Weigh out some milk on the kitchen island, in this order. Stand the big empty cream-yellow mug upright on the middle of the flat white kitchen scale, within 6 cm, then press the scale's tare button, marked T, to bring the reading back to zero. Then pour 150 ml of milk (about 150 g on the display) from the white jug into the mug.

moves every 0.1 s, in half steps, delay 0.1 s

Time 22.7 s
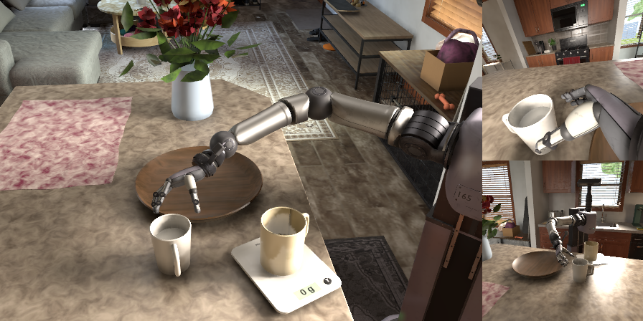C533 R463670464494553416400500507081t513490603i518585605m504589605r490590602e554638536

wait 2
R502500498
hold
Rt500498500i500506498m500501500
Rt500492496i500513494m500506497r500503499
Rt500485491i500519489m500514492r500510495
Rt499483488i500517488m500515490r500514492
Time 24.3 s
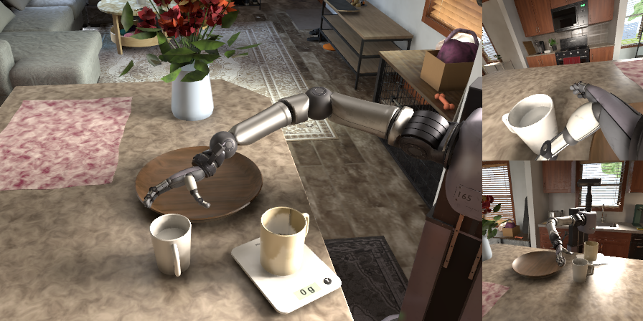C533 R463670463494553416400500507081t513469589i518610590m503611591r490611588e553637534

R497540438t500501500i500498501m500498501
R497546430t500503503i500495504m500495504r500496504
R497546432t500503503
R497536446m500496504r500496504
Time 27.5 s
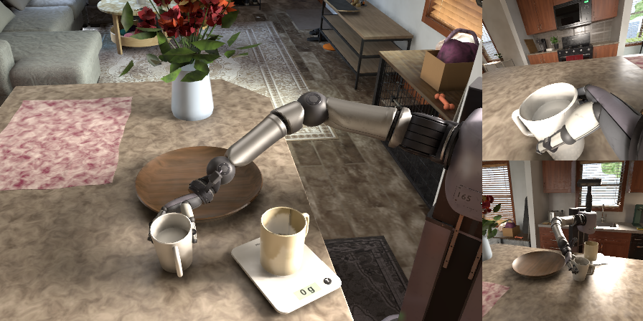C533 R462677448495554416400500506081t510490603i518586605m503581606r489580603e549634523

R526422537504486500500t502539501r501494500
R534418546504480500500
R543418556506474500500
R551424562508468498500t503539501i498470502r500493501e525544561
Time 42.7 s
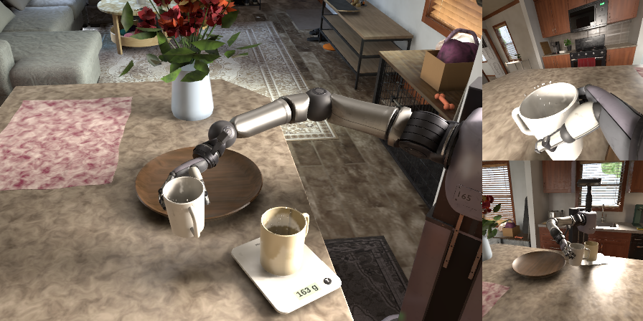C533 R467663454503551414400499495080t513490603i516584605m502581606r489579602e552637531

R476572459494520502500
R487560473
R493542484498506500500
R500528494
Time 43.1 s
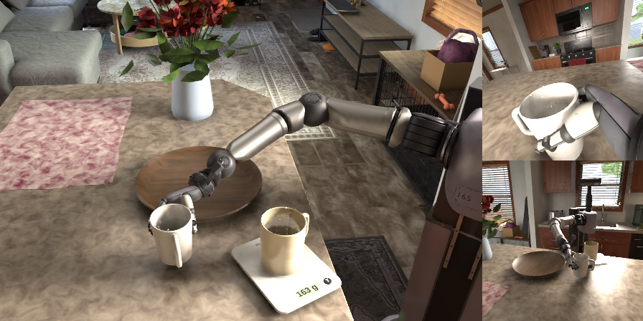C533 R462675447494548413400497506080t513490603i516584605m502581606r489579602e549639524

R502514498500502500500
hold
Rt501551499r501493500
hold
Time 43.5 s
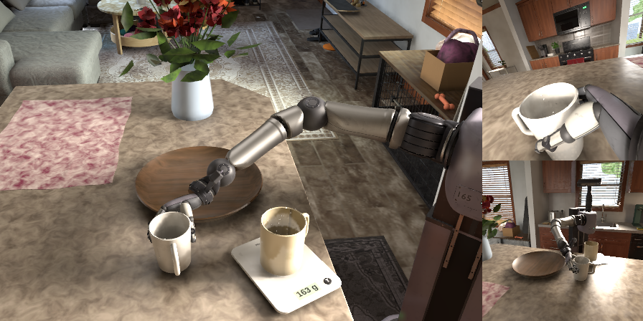C533 R462677447493548413400498507080t513490603i516584605m502581606r489579602e548640524

R502500500
hold
hold
hold
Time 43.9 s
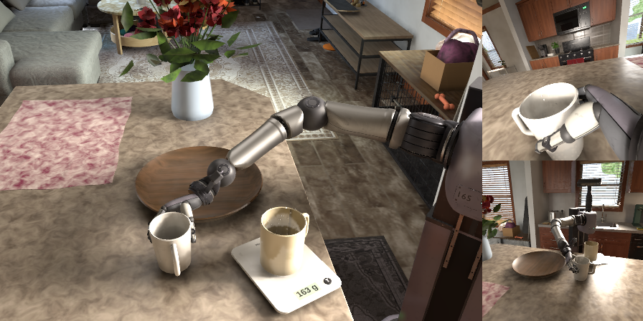C533 R462677447493548413400498507080t513490603i516583605m502581606r489579602e548640524

R502502500498500500500
R504506500494500502500
R502510500492500502500
R502512502492500502500
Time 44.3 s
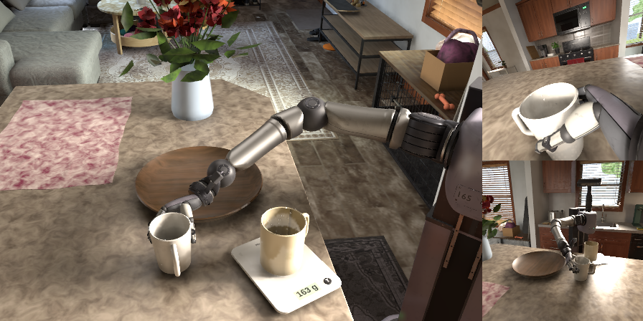C533 R462678446493547412400497507080t513490603i516583605m502581606r489579602e549642524

R502512504494500502500
R502512504
R502512502
R502512500
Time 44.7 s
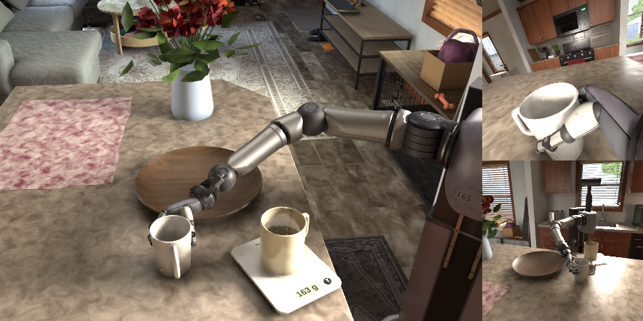C533 R462680447492544411400497507080t512490603i516583605m502581606r489579602e549645525

R502512500
R502500500
hold
hold
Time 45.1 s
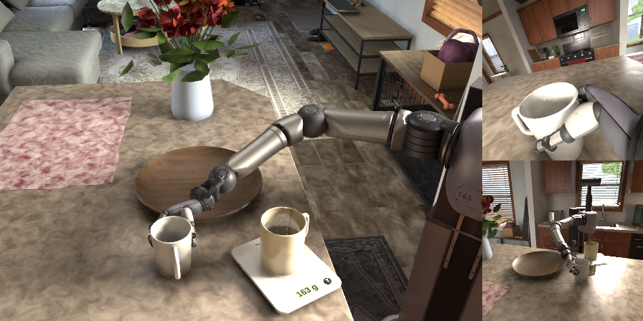C533 R462680447492544411400496507080t513489603i517583605m503581606r490579602e549645524

hold
hold
Rt500551499
R502502500t499541502i500478502m501482498r501494500
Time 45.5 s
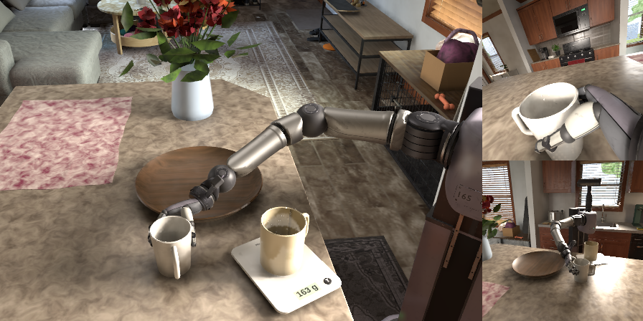C533 R462680447492544411400497507080t513489603i517583605m503581606r490579602e549645525

Rt500515504i500492502m501493500r500498500
Rt501499500i500501500m500501500r500501500
Rt501499500i500502500m500502500r500502500
Rt501500500i500501500m500503500r500503500
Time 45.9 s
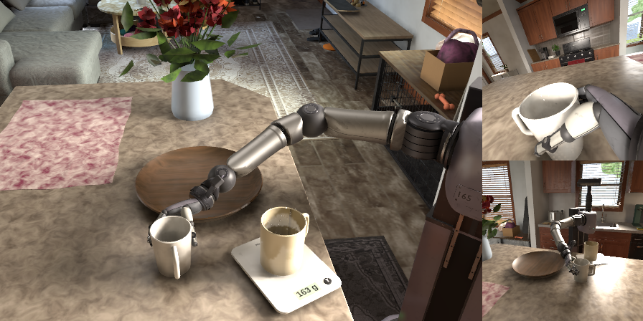C533 R462680447492544411400497507081t513485601i517587604m503583606r489580602e549645525

Rt501500500i500501500m500503500r500504500
Rt500496497i500508496m500512496r500515497
Rt500490493i501515491m501516493r501515495
Rt499490492i501514491m501514493r500513495
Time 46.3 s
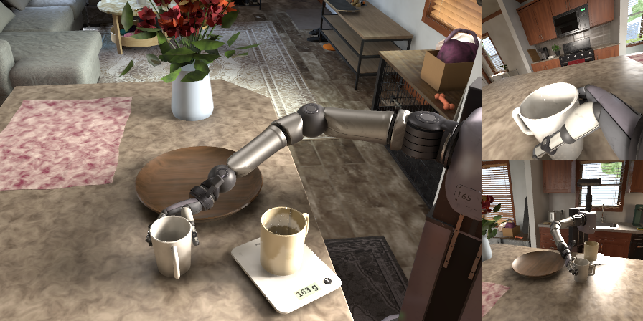C533 R462680447492544410400497507081t513482600i517593602m502590604r489590601e549645525

Rt500496496i501507495r500509495
Rt500501500i500500499
R502498506i500498502m500501499
R503494514m500501499
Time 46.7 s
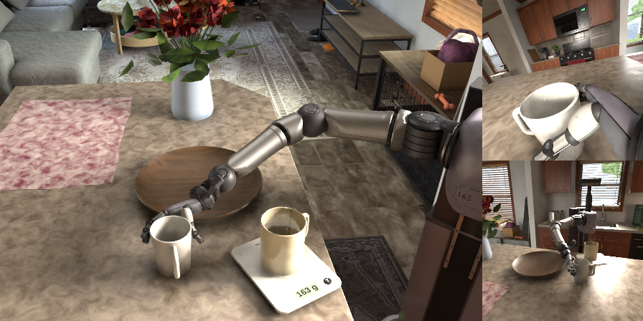C533 R462680447492544411400497507081t513476595i518602596m503601599r489601595e549645525

R503482530t500501501i500499501
R506472542
R507460556
R507450560
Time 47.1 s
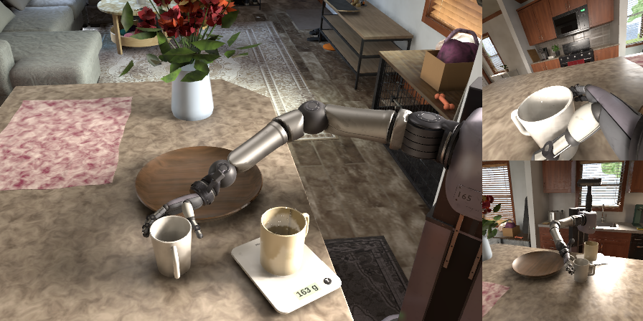C533 R462677452492544411400497507081t513477596i517601597m503602598r489602595e551643530

R507438556
R506424548
R504410538
R503400530
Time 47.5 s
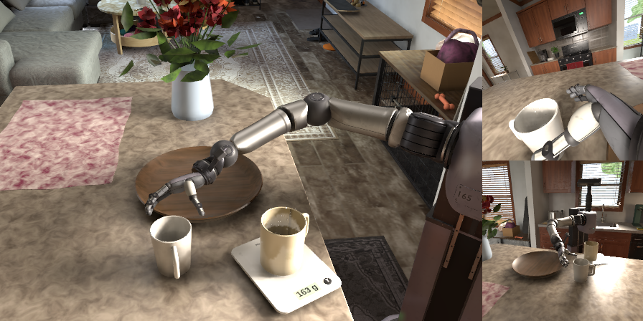C533 R463666460492544410400497507081t513477597i517601597m503602598r489602595e554642536

R503396524
R503402522
R503420518
R503442512
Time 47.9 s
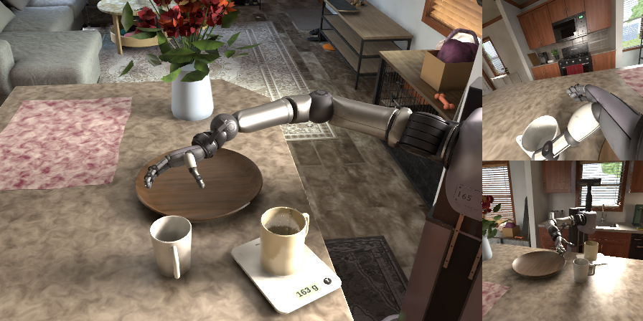C533 R463650465492544410400497507081t513477597i517601597m503602598r489602595e556641538

R502466506
hold
hold
hold
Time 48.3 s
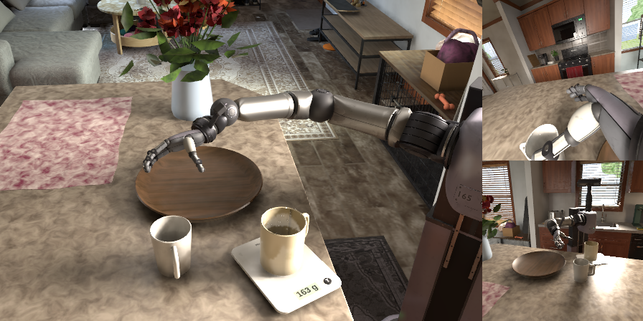C533 R463644466492544410400497507081t513477597i517601597m503602598r489602595e556641538

hold
hold
hold
R502502496
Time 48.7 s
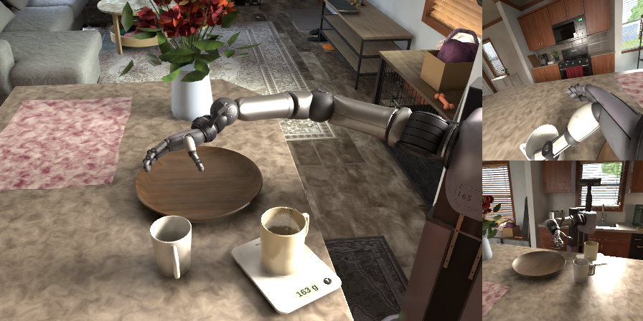C533 R463644466492544410400497507081t513477597i517601597m503602598r489602595e556641538

hold
hold
hold
hold
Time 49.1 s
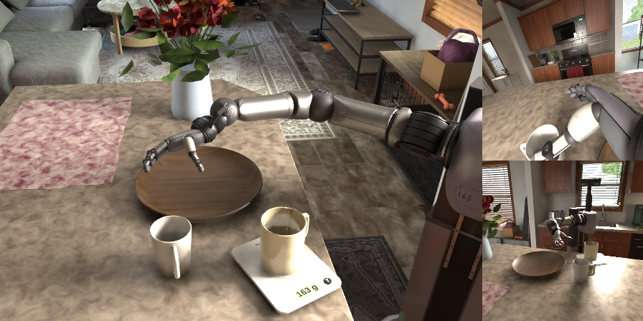C533 R463644466492544410400497507081t513477597i517601597m503602598r489602595e555641538

hold
hold
hold
hold
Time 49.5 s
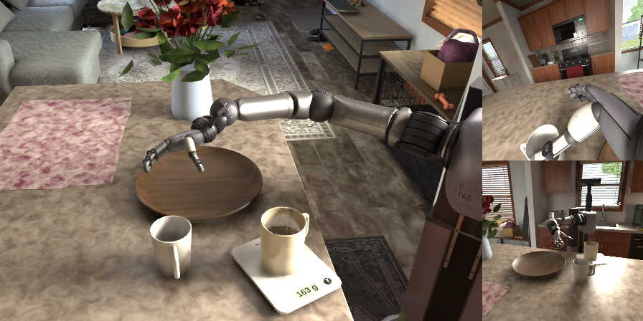C533 R463644466492544410400497507081t513477597i517601597m503602598r489602595e555641538

hold
hold
hold
hold
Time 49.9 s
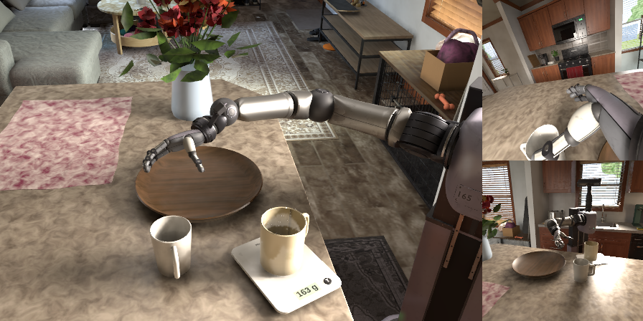C533 R463644466492544410400497507081t513477597i517601597m503602598r489602595e555641538

hold
hold
hold
hold
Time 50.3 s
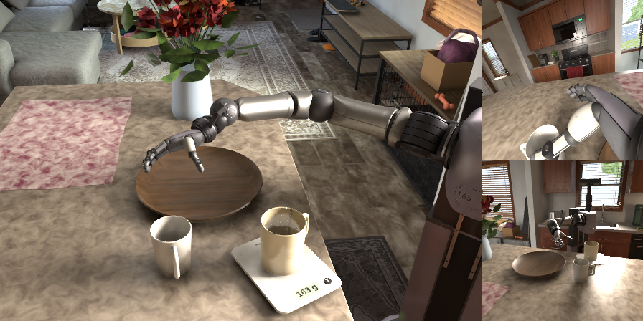C533 R463644466492544410400497507081t513477597i517601597m503602598r489602595e555641538

hold
hold
hold
hold
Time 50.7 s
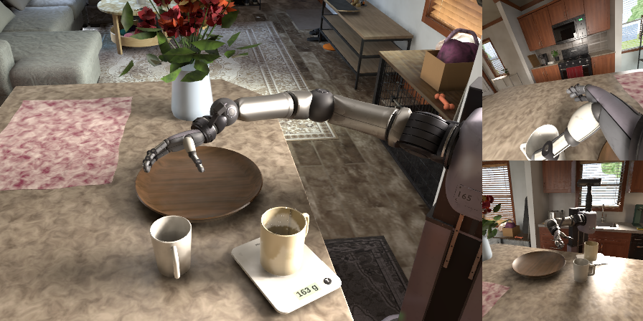C533 R463644466492544410400497507081t513477597i517601597m503602598r489602595e555641538

done
